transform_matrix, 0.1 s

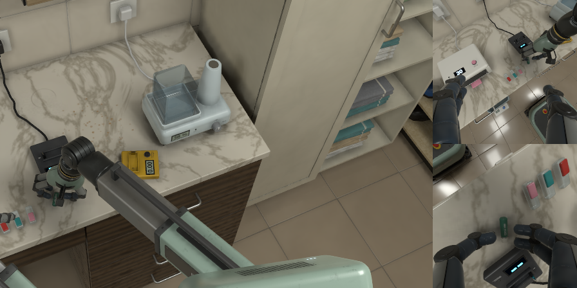R 639 94 822, 18 23 -96, 47 83 29, 25, tips 0 -21 130, 12 21 131, -12 21 131. L 557 285 1037, 51 -29 -81, -59 -81 -8, 126, tips 0 75 145, 12 -74 147, -12 -74 147. Camera -176 251 2306, 44 -34 -83, -45 -88 12
right matrix: -0.865 0.469 0.178 0.639 0.500 0.834 0.232 0.094 -0.039 0.290 -0.956 0.822; gripper: 0.025; thumb: 0.000 -0.021 0.130; index: 0.012 0.021 0.131; middle: -0.012 0.021 0.131
left matrix: 0.628 -0.587 0.510 0.557 -0.519 -0.805 -0.288 0.285 0.580 -0.084 -0.810 1.037; gripper: 0.126; thumb: 0.000 0.075 0.145; index: 0.012 -0.074 0.147; middle: -0.012 -0.074 0.147

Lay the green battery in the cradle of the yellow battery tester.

right matrix: -0.871 0.471 0.139 0.640 0.491 0.838 0.238 0.098 -0.004 0.276 -0.961 0.806; gripper: 0.023; index: 0.012 0.019 0.131; middle: -0.012 0.019 0.131
left matrix: 0.628 -0.587 0.510 0.557 -0.519 -0.805 -0.287 0.285 0.580 -0.084 -0.810 1.038
